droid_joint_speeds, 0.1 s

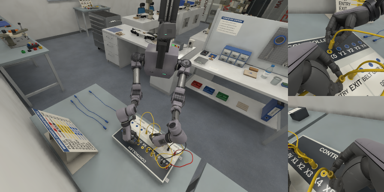R joints 45 -12 72 18 -79 32, 699 -46 88, -6 68 -73, 98 -10 -17, 1, tips 12 34 124, 21 57 125, 5 44 64, -12 42 57, -28 40 52. L joints 64 -5 39 47 -100 -12, 630 49 89, -60 -40 -69, -68 71 19, 1, tips 12 -35 124, 21 -57 126, 5 -45 63, -12 -43 56, -28 -40 51. Torso joints 338. Base. Camera 1130 33 936, -72 -10 -68, -20 98 6

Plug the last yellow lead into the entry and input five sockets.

[-0.01, 0.00, 0.01, 0.00, -0.01, 0.00, 1.00, 0.000, 0.000, 0.000, 0.000, 0.000, 0.000, 0.000, 0.000, 0.000, 0.000, 0.000, 0.000, 0.000, 0.000, 0.000, -0.02, 0.00, 0.03, 0.00, -0.01, 0.01, 1.00, 0.000, 0.000, 0.000, 0.000, 0.000, 0.000, 0.000, 0.000, 0.000, 0.000, 0.000, 0.000, 0.000, 0.000, 0.000, -0.001, 0.000, 0.000, 0.00]
